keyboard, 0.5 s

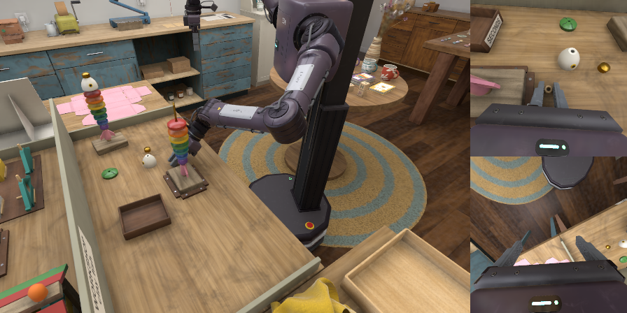R -173 318 1225, -1 100 0, 12 1 -99, 110. L -230 608 751, -63 71 -32, -46 0 89, 18. Camera 626, 0 61 79, 100 0 0

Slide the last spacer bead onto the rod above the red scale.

L> a2 r36 w3 x6
